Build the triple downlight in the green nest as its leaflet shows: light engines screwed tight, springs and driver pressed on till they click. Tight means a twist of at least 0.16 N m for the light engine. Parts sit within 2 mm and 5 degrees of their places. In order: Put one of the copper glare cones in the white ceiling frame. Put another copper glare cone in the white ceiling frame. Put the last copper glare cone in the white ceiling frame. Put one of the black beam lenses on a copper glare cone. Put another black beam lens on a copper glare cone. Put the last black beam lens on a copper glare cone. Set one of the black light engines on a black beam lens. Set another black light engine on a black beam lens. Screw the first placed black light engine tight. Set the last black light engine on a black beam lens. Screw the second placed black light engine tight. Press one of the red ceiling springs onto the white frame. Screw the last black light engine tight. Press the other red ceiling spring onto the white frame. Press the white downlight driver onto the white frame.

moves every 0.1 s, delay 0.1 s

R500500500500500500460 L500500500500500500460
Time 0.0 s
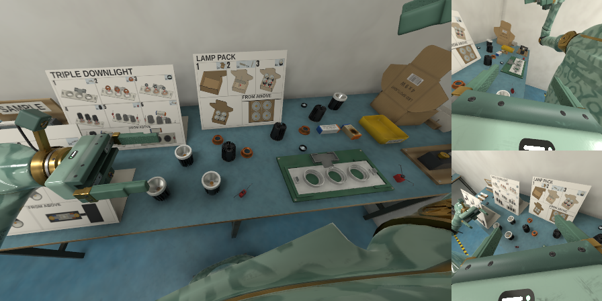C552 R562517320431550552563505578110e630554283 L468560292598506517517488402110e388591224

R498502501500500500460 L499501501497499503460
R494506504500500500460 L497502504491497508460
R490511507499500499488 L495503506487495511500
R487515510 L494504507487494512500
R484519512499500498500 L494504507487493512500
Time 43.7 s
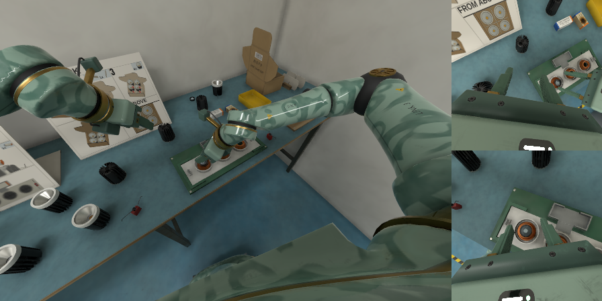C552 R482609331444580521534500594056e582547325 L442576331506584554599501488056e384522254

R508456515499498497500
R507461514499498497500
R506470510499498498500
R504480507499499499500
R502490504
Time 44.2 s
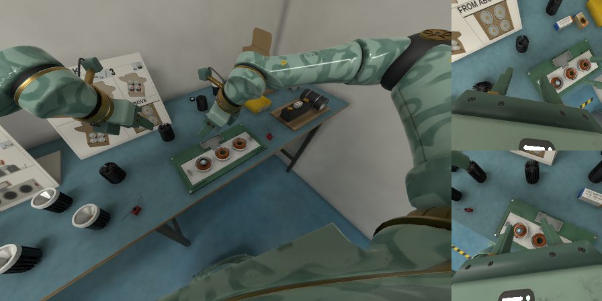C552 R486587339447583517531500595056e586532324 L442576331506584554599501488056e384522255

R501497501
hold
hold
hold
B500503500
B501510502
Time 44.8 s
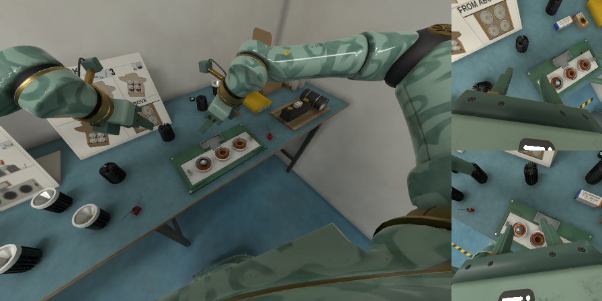C552 R486585340448584516530500595056e587531323 L442576331506584554599501488056e384522254

R499499499 B502517504
B503523506
B504530507
B505536508
B506542510
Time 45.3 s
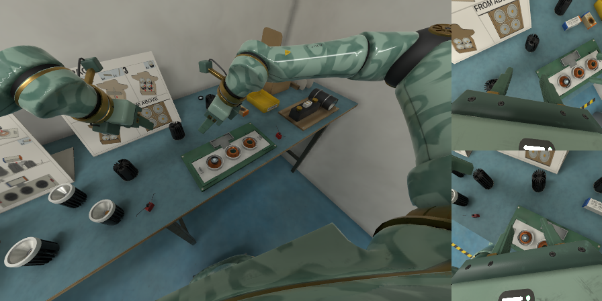C552 R486585340448584516530500595056e586531323 L442576331506584554599501488056e384522254

B506548512
B507553513
B507557514
B507561514
B508564515
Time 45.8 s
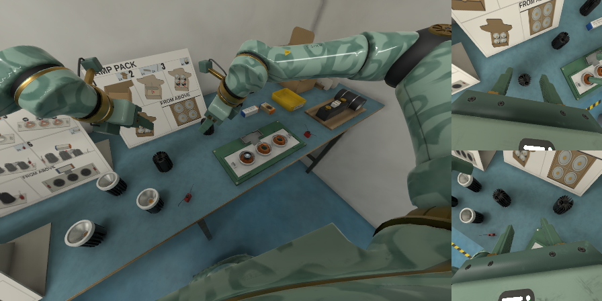C552 R486585340448584516530500595056e587531323 L442576331506584554599501488056e384522254

B509567516
B509569516
B508569517
B508569517
B509570516
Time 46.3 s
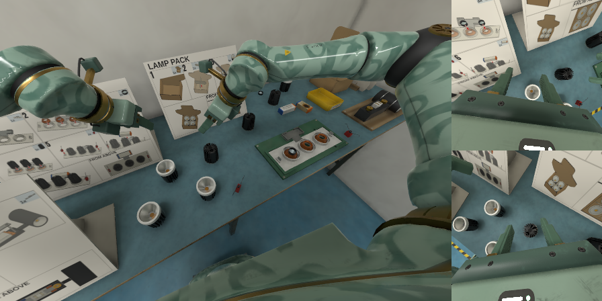C552 R486585340448584516530500595056e587531323 L442576331506584554599501488056e384522254

B509569516
B508567516
L501499499 B508564516
B508561515
B507558514
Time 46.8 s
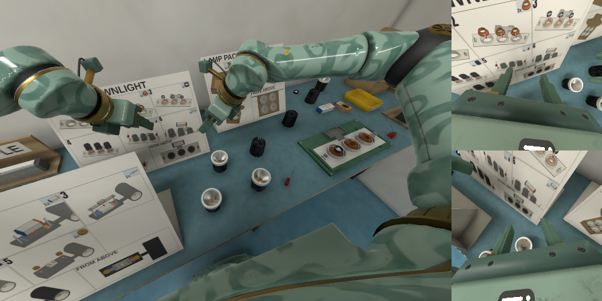C552 R486585340448584516530500595056e587531324 L442576331506584554599501488056e384522255

B507553512
B506548511
B505543510
B505537509
B504531508
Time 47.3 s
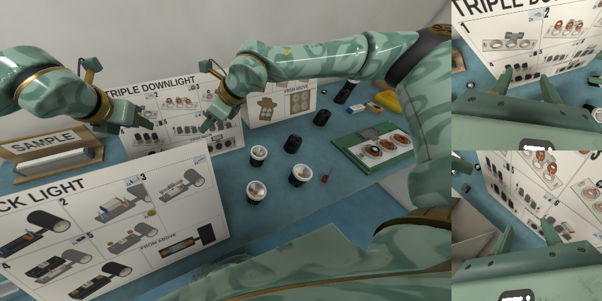C552 R486585340448584516530500595056e587531323 L442576331506584554599500488056e384522255

B503525506
B503518504
B502510503
hold
hold
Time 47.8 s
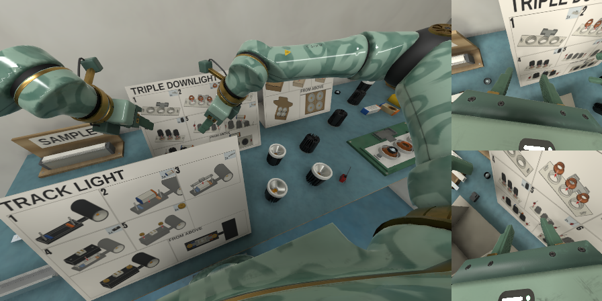C552 R486585340448584516530500595056e587531323 L442576331506584554599500488056e385522255

hold
hold
L499501499
L495506497
L489512494
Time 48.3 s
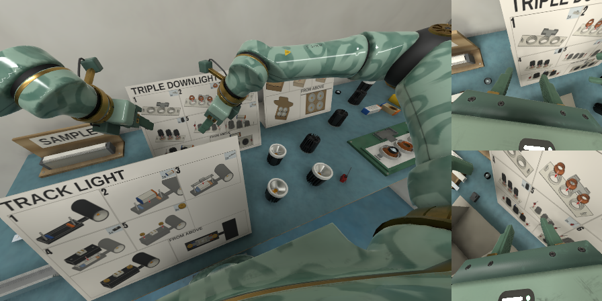C552 R486585340448584516530500595056e587531323 L442576331506584554599501488056e384522254

L479519493501501500500
L471525493
L465527494
L461527497500501499500
L459527499
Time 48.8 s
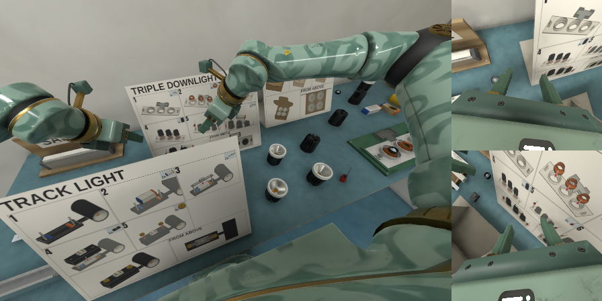C552 R486585340448584516530500595056e587531323 L429588328506584554599501487056e377530246

L458528498501501500500
L460529495501501500500e491512479
L464530491501501500500
L475528485501502500500
L487526481501502500500
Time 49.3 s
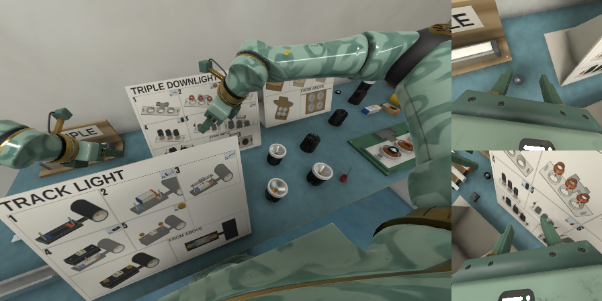C552 R486584340448584516530500595056e587531323 L407604326509583555599500485056e371538233

L496520483502501500500
L502513488
L503506493
hold
hold
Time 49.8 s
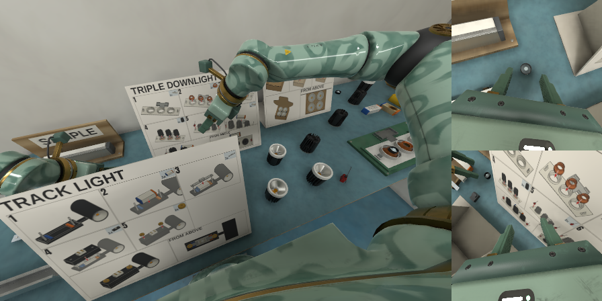C552 R486584340448584516530500595056e587531323 L404613319510582557599500483056e369543227

hold
hold
hold
L499500500
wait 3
L500504503
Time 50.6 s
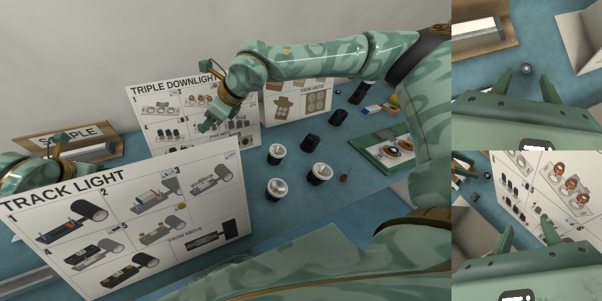C552 R486584340448584516530500595056e587531323 L404614319510582557599500483056e369543226

L501509507
L502513510
L502515511
L503514510
L502512508
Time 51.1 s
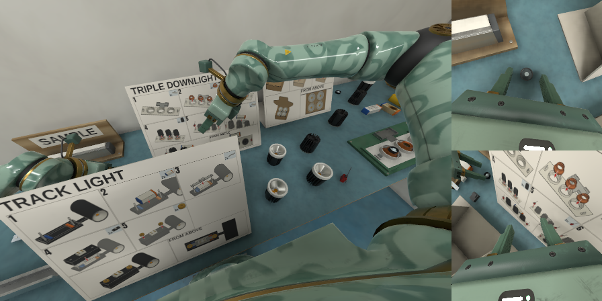C552 R486584340448584516530500595056e587531323 L404620324510582556599500483056e371546232

L501509505
L501506503
L500503501
hold
L500499500
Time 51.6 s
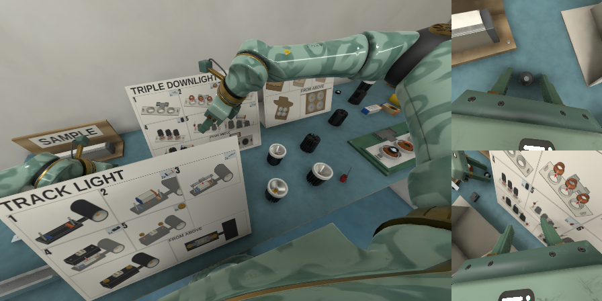C552 R486584340448584516530500595056e587531323 L405624326510582557599500483056e372548235

L500499500501500500467
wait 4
L500499499500500500494
hold
hold
L501493501500501500500
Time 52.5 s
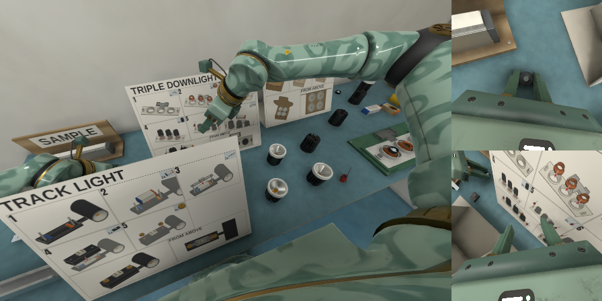C552 R486584340448584516530500595056e587531323 L405624326510581557599500483029e372549235

L503485502499502500500e500489502
L510477506499504500500e502484508
L518470511499506500500
L525463511498507501500
L530458507498507501500
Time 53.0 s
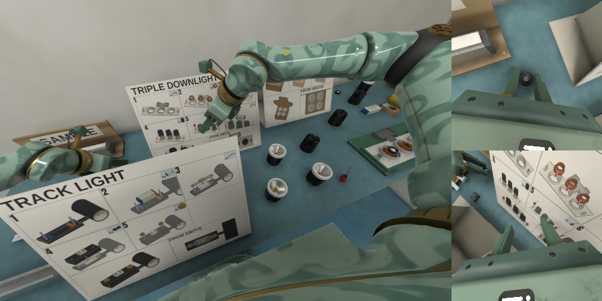C552 R486585340448584516530500595056e587531324 L409615329513582556597500477029e373543238

L533457503499506500500
L535459500500505500500
L539461498499505500500
L541464498499505500500e511479517
L544468499499504500500e514478520
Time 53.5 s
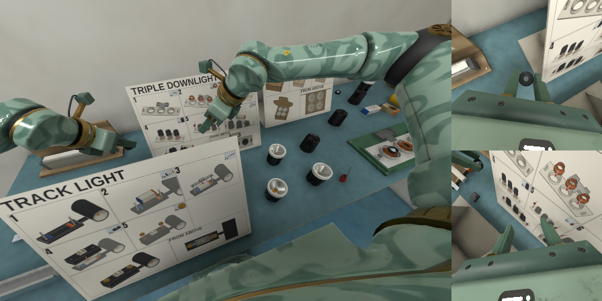C552 R486585340448584516530500595056e587531324 L428592331518583552594500467029e376532244

L545472501500504500500e517482523
L543477503500504500500e518485523
L539483503500503499500e518487521
L531487503500502499500e515492517
L521491502500502500500e510495511
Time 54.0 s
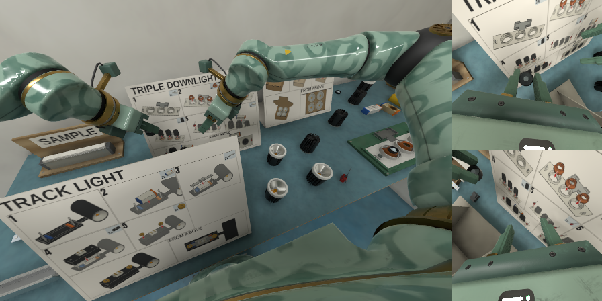C552 R486584340448584516530500595056e587531323 L451578331522584550592500460029e385522256

L510496501
L503498500
hold
hold
hold
B500497500
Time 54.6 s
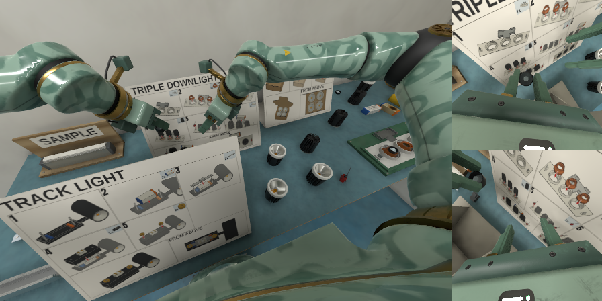C552 R486585340448584516530500595056e587531323 L457576332523584550591500459029e388521260

B499493501
B499490502
B498487502
B498483503
B498480504
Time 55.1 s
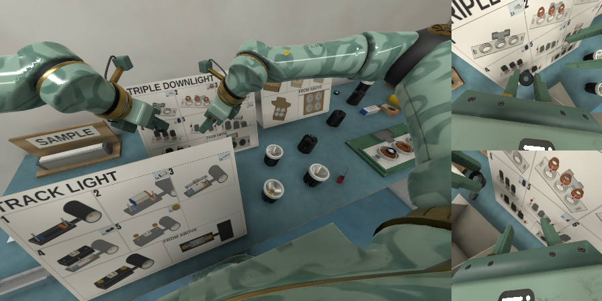C552 R486585340448584516530500595056e587531323 L457576332523584550591500459029e388521259

B497477504
B497473504
B497470505
B496467506
B496464506
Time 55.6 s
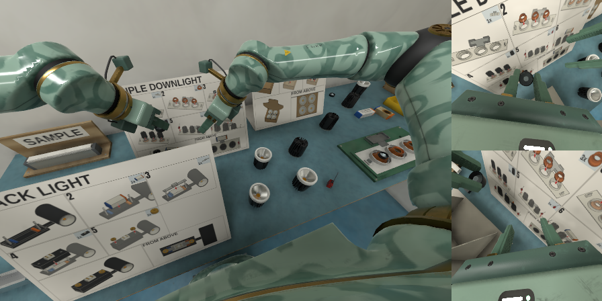C552 R486585340448584516530500595056e587531324 L457576332523584550591500458029e388521260

B495462506
B495459507
B495456507
B495454507
B495452508
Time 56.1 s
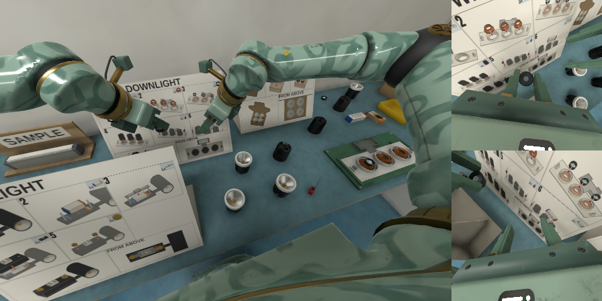C552 R486585340448584516530500595056e587531324 L457576332523584550591500458029e388521260

B494449509
B494447509
B494446509
B494445509
B494443509
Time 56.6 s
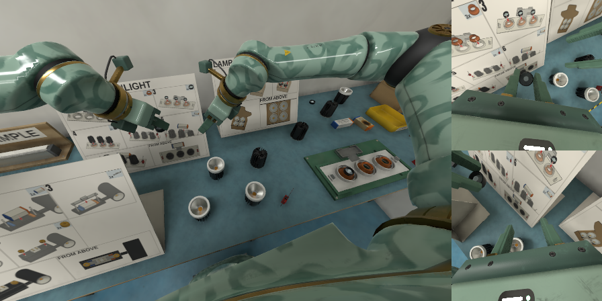C552 R486585340448584516530500595056e587531323 L457576332523584550591500459029e388521260

B493442510
B493441510
B493440510
B493439510
B493439510
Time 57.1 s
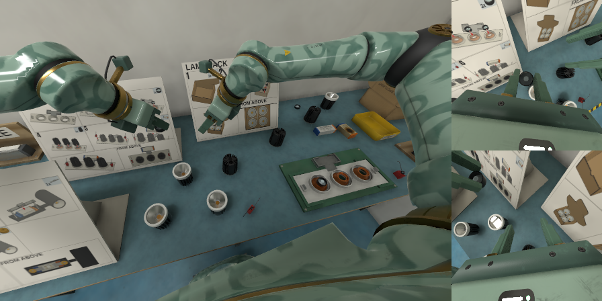C552 R486585340448584516530500595056e587531324 L457576332523584550591500459029e388521260

B493439510
B493438510
B494438510
B494439510
B493440510
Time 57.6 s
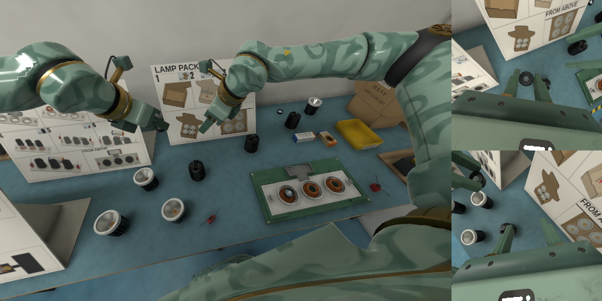C552 R486585340448584516530500595056e587531324 L457576332523584550591500458029e388521260

B493441510
B493441510
B494442509
B494444509
B494446509
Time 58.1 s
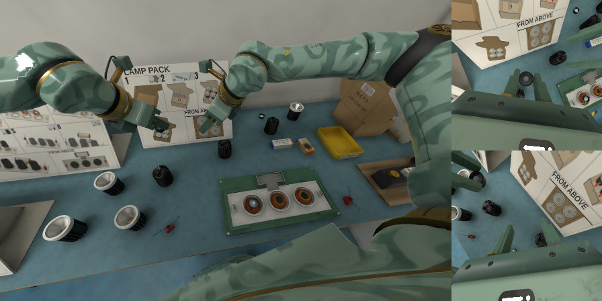C552 R486585340448584516530500595056e587531324 L457576332523584550591500459029e388521260

B494447509
B494449509
B494451508
B495453507
B495455507
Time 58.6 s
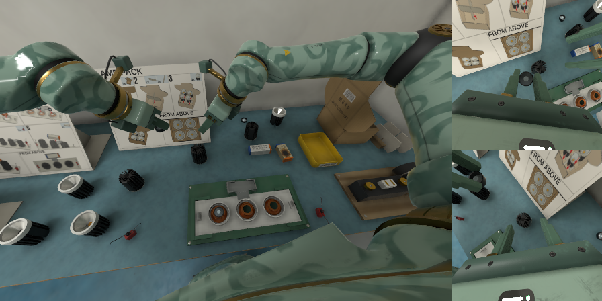C552 R486585340448584516530500595056e587531323 L457576332523584550591500459029e388521259

B495458507
B496460507
B496463506
B496466506
B496469505
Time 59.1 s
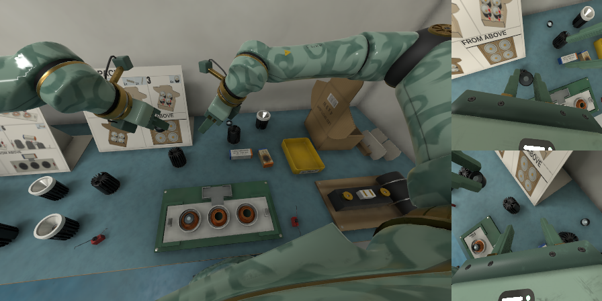C552 R486585340448584516530500595056e587531323 L457576332523584550591500459029e388521259

B497472505
B497475504
B497479503
B498482503
B498485503
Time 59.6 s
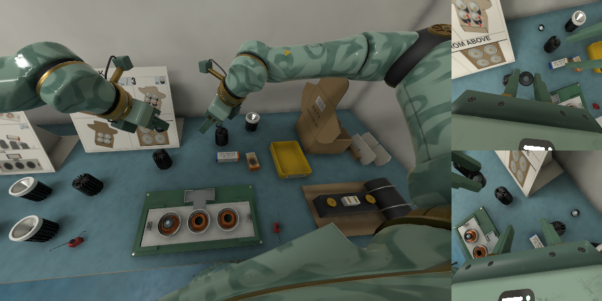C552 R486585340448584516530500595056e586531323 L457576332523584550591500459029e388521259

B499489502
B499492501
B499495501
hold
hold
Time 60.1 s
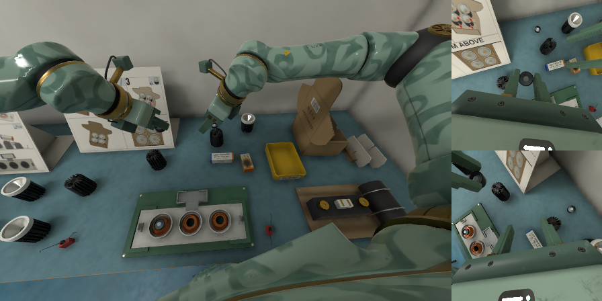C552 R486585340448584516530500595056e587531323 L457576332523584550591500459029e388521259

hold
hold
hold
R502504504500499500500 L505505493499503501500
R504508509 L511511487499507501500
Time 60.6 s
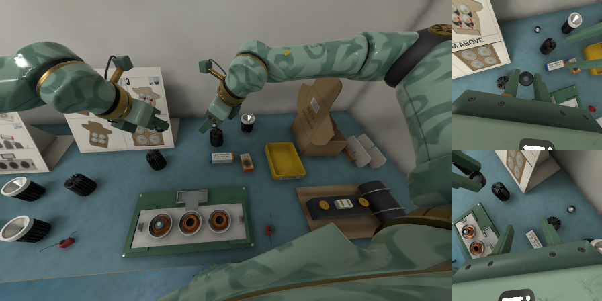C552 R486585340448584516530500595056e587531323 L457576332523584549591500458029e388521260

R505512516500498499500 L517517480498512501500
R504513522500497499500 L521521474497515501500
R500513528500496500500 L522523471497516501500
R496512534500496500500 L522523469498517501500
R493510537500497499500 L522522468498518501500
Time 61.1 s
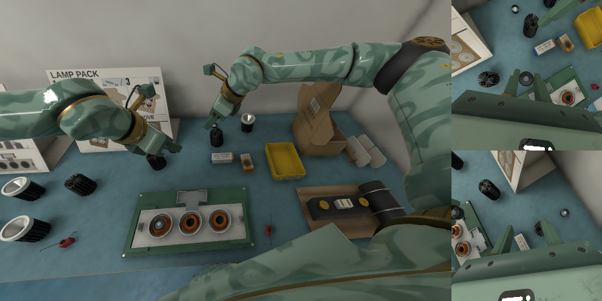C552 R488592353448584513525500597056e586535324 L467587319532586539577500436029e388525261

R492509537501497499500 L523521467498518500500e502509505
R493509538501497500500 L524521465499518499500e504509506
R495510537500497500500 L525520464500518499500
R499514536500497500500 L526519465500517499500
R503518534501497500500 L527519465500517498500
